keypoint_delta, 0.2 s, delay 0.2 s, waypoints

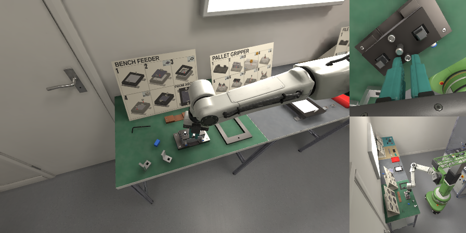R 83 490 302, 0 100 0, 99 0 -17, 14. Base. Head -22 50. Camera 569, 0 77 64, 100 0 0

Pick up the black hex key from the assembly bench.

R435476523500500513501500488 B500500500 E499499
